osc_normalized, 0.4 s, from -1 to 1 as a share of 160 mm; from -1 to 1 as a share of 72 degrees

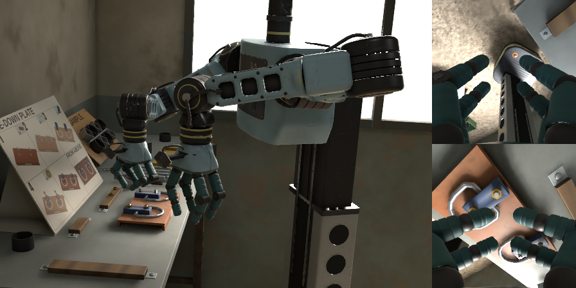R 393 -81 72, 0 0 -100, 51 -86 0, 18, tips 19 -17 110, 19 17 110, -19 15 109, -19 -15 108. L 340 337 171, 0 1 -100, 47 -88 -1, 33, tips 19 25 131, 19 -25 131, -19 -25 131, -19 25 131. Base. Camera 591 1292 546, -28 -93 -24, -96 28 4

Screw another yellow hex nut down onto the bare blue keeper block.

[0.062, -0.250, 0.001, 0.000, -0.002, 0.504, 0.58, 0.000, 0.000, 0.000, 0.000, 0.000, 0.000, 0.000, 0.000, 0.000, 0.000, 0.000, 0.000, 0.000, 0.000, 0.000, 0.000, 0.000, 0.000, 0.40, 0.000, 0.000, 0.000, 0.000, 0.000, 0.000, 0.000, 0.000, 0.000, 0.000, 0.000, 0.000, 0.000, 0.000, 0.000]
